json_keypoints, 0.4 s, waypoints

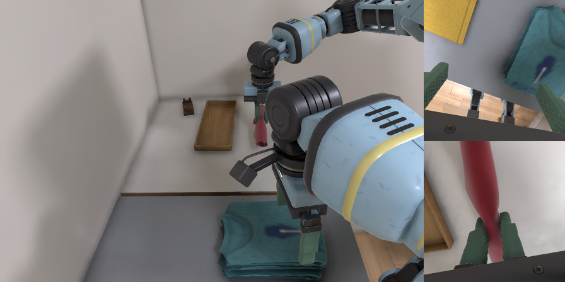R 403 -485 78, 2 1 -100, -98 20 -2, 16. L 484 92 229, 0 0 -100, 0 -100 0, 110. Base. Camera 621 466 656, -5 -83 -56, -99 11 -8
{"right": {"points": [400.5, -486.0, 197.5, 420.2, -488.4, 77.8, 385.0, -481.2, 77.2]}, "left": {"points": [483.8, 91.7, 348.9, 483.9, 26.7, 228.8, 483.9, 156.7, 228.9]}, "base": [0.0, 0.0, 0.000]}

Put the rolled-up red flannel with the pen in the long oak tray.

{"right": {"points": [503.0, -589.6, 193.4, 525.3, -593.9, 74.6, 495.1, -587.2, 72.7]}, "left": {"points": [483.7, 91.9, 349.0, 483.8, 26.9, 229.0, 483.7, 156.9, 229.0]}, "base": [0.0, -0.1, 0.000]}
